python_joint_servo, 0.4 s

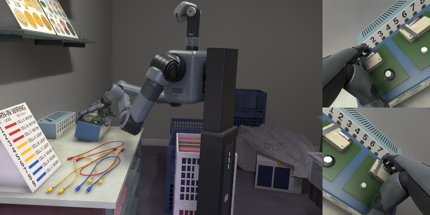R joints 37 19 -26 78 32 -62 1, 704 -100 910, 6 3 -100, 87 50 7, 96, tips 17 -32 109, 32 128 109, 6 127 111, -20 126 108. L joints 20 18 -39 104 -12 -94 71, 569 127 907, 5 2 -100, -87 -49 -5, 96, tips 16 24 115, 32 -133 103, 6 -133 107, -21 -133 102. Torso joints 706. Base. Camera -666 1526 1307, 49 -85 -16, -86 -51 4
right.servo_j([0.644, 0.336, -0.449, 1.369, 0.565, -1.075, 0.025])
right.gripper.move(0.096)
right.move_thumb(0.017, -0.032, 0.109)
right.move_index(0.032, 0.128, 0.109)
right.move_middle(0.006, 0.127, 0.111)
right.move_ring(-0.020, 0.126, 0.108)
left.servo_j([0.341, 0.317, -0.675, 1.815, -0.208, -1.639, 1.245])
left.gripper.move(0.096)
left.move_thumb(0.016, 0.024, 0.115)
left.move_index(0.032, -0.133, 0.103)
left.move_middle(0.006, -0.133, 0.107)
left.move_ring(-0.021, -0.133, 0.102)
torso.move(0.706)
base.move(0.000, 0.000, 0.000)

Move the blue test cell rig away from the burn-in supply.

right.servo_j([0.677, 0.318, -0.467, 1.290, 0.567, -1.086, 0.029])
right.move_thumb(0.017, -0.033, 0.110)
right.move_index(0.030, 0.112, 0.117)
right.move_middle(0.006, 0.119, 0.114)
right.move_ring(-0.019, 0.120, 0.111)
left.servo_j([0.347, 0.310, -0.665, 1.777, -0.171, -1.618, 1.232])
left.move_index(0.031, -0.124, 0.110)
left.move_middle(0.006, -0.126, 0.111)
left.move_ring(-0.021, -0.129, 0.105)
base.move(0.000, 0.000, -0.001)
